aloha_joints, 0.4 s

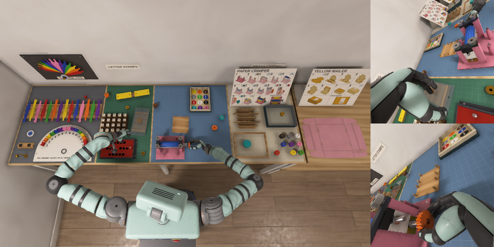R joints 42 69 -60 106 131 -16 46, 478 -142 56, -11 98 -19, 86 0 -50, 31, tips 12 17 104, 20 61 105, 5 61 105. L joints 82 93 -71 116 112 -54 17, 489 268 199, 0 1 -100, -77 64 0, 38, tips 13 -14 104, 20 -64 105, 5 -64 105. Torso joints 219. Base. Camera 103 -98 1420, 37 -1 -93, -1 -100 0
[1.427, 1.620, -1.239, 2.029, 1.959, -0.938, 0.301, 0.47, 0.013, -0.014, 0.104, 0.020, -0.064, 0.105, 0.005, -0.064, 0.105, 0.740, 1.200, -1.052, 1.845, 2.289, -0.280, 0.805, 0.39, 0.012, 0.017, 0.104, 0.020, 0.061, 0.105, 0.005, 0.061, 0.105, 0.219, 0.000, 0.000, 0.000]

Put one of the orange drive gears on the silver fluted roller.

[1.427, 1.620, -1.239, 2.029, 1.959, -0.938, 0.300, 0.47, 0.013, -0.014, 0.104, 0.020, -0.064, 0.105, 0.005, -0.064, 0.105, 0.737, 1.179, -1.068, 1.854, 2.262, -0.220, 0.803, 0.20, 0.015, 0.043, 0.096, 0.019, 0.048, 0.102, 0.005, 0.049, 0.101, 0.219, 0.000, 0.000, 0.000]
